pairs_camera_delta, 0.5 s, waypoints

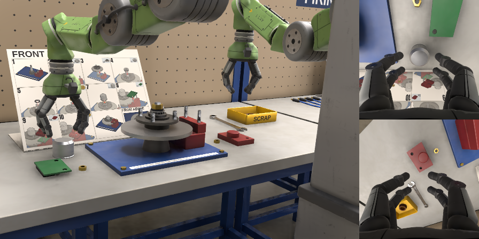R 192 -98 1277, -5 97 24, -100 -3 -6, 37, tips 18 -27 146, 18 26 147, -18 27 147, -18 -26 147. L -308 25 1057, -5 97 24, -84 9 -54, 66, tips 18 41 147, 18 -41 147, -18 -40 147, -18 41 147. Base. Camera 364, 5 -97 -24

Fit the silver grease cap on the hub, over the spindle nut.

R: position x=+0 y=+0 z=+0 thumb thumb_x=+0 thumb_y=+0 thumb_z=+0 index index_x=+0 index_y=+0 index_z=+0 middle middle_x=+0 middle_y=+0 middle_z=+0 ring ring_x=+0 ring_y=+0 ring_z=+0 | L: position x=-3 y=+41 z=+10 rotation rx=-0.2 ry=+0.1 rz=-0.1 grip=+1 thumb thumb_x=+0 thumb_y=+0 thumb_z=+0 index index_x=+0 index_y=+0 index_z=+0 middle middle_x=+0 middle_y=+0 middle_z=+0 ring ring_x=+0 ring_y=+0 ring_z=+0 | base forward=+0 left=+0 turn_left=+0.0
